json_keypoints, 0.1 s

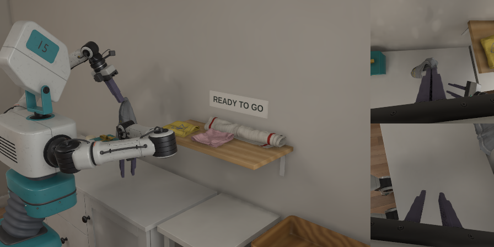R 398 -70 146, 21 36 -91, 92 -39 5, 34. L 486 75 440, 42 -19 -89, 1 -98 22, 2. Base. Camera -529 -1360 839, 68 68 -29, 71 -71 -1
{"right": {"points": [373.3, -114.1, 254.8, 373.5, -59.8, 144.4, 423.1, -81.1, 147.3]}, "left": {"points": [435.0, 97.6, 545.9, 485.8, 63.9, 441.9, 485.5, 85.4, 437.2]}, "base": [0.0, 0.0, 0.000]}

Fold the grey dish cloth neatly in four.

{"right": {"points": [373.1, -114.2, 254.9, 373.3, -59.8, 144.5, 422.9, -81.1, 147.4]}, "left": {"points": [434.2, 93.6, 545.9, 486.0, 59.1, 442.7, 482.7, 80.9, 436.3]}, "base": [0.1, -0.1, 0.000]}
